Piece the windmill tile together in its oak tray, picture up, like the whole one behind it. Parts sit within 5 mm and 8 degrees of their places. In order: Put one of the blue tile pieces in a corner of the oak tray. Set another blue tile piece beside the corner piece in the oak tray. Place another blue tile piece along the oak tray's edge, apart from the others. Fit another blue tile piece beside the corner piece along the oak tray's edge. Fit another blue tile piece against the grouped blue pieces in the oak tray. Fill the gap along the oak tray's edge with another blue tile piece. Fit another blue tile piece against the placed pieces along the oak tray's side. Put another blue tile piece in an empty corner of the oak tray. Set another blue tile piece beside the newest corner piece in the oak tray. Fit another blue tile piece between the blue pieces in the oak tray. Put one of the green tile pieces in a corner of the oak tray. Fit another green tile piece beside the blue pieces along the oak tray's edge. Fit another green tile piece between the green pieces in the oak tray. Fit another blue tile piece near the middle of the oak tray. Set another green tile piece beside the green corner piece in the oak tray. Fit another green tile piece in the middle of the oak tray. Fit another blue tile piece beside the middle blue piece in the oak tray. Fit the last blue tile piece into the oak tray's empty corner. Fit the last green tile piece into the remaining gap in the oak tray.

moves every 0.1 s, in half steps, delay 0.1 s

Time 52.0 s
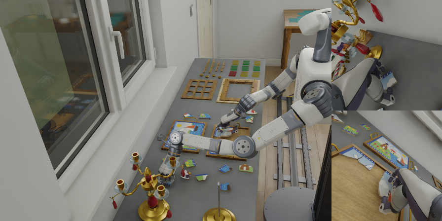C532 R562777616498600494403500524029t516518607i516578608m506545563r489543556l478542551e642745674 L475781534500600500558500582033t516486609i515420610m506457574r490460566l479461560e565724518

L500508500
hold
hold
hold
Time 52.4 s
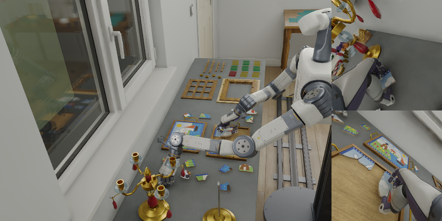C532 R562777616498600494403500524029t516518607i516578608m506545563r489543556l478542551e642745674 L475782534500600500558500582033t516486609i515420610m506457574r490460566l479461560e565724518

Lt500495498i501505498
R502502499 L500498500
R502506499
R500508500 Lt501496499i501506499
R500506500 Lt501496500
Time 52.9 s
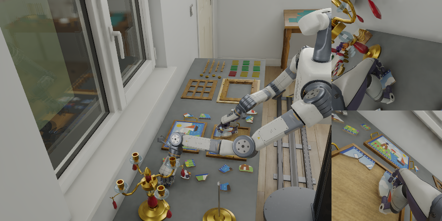C532 R562778616499600494403500524029t516518607i516578608m506545563r489543556l478542551e643745674 L475782534500600500558500582026t516482607i516425608m506457574r490460566l479461560e565724518

R500506500 Lt501496500i501505500
R498506501 Lt500500499i500502499
R495506504500502500500 Lt500495498i501506497m500500498r500499498l500499498
R497504505 Lt500491497i501510496m500500497r500500497l501500497
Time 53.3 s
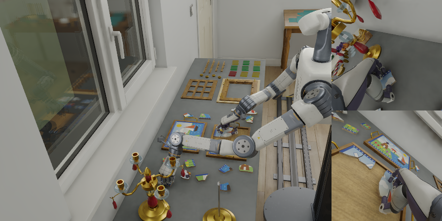C532 R562780617498600494403500524029t516518607i516578608m506545563r489543556l478542551e643745674 L475782534500600500558500582024t517481607i517428608m506457574r490460566l479461559e565724518

R497502505 Lt500489497i502511496m500500497r500500497l501500497
Lt500489497m500500497r500500497l501499497
Lm500500497r500500497l501499498
Lm500500497r500500497l500500498
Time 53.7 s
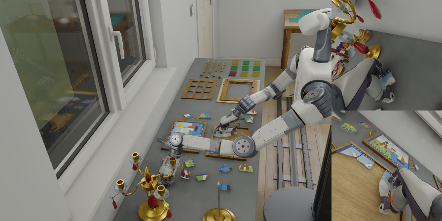C532 R561780617498600494403500525029t516518607i516578608m506545563r489543556l478542551e643745674 L475782534500600500558500582023t517481607i517428608m506457570r490460562l479460556e565724518

Lm500500497r500500497l500500498
hold
Lm500500497r500499497l500499498
hold
Lm500500497l500499498
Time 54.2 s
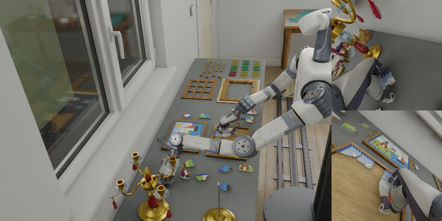C532 R561780617498600494403500525029t516518607i516578608m506545563r489543556l478542551e643745674 L475782534500600500558500582023t517480607i517428608m506456566r490460558l479460553e565724518

hold
Rt500506498i501493498 L500498500m500499498r499499499l500499499
Rt499500500i500499500 L500494500
R500496500t500498501i500502504 L500484500
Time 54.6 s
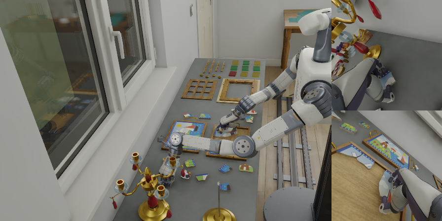C532 R561780617498600494403500525029t516518607i516578608m506545563r489543556l478542551e643745674 L475782534500600500558500582024t517481607i517428608m506456563r490459556l478458551e565724518

R500492500t499496502i499503505 L500474500m500499500r500498499
R500484500i499504505 L510474510500506500500
R500474500t500498502 L527484527500514500500
R506466511502492499500t500498502i500500499m500499503r500499502l501499502 L550494552500526500500
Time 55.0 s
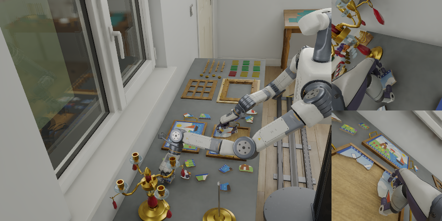C532 R561778618498600494403500525034t515514609i515582613m506545563r489543556l478542551e643745674 L477777536500600500560500580024t517481607i517428608m506455563r490457556l478458551e565724516

R517464533504480499500m500499507r500499504l500499502e508466550 L572496575500538500500e535540464
R532472561509462498500m500498507l501498505 L585496591502544499500e536538468
R547486588513446500500m500500506r500499506l501497504 L592496595502546499500e533534478
R555496605514436501500m500500505l501498505 L592496595500548500500e530530486
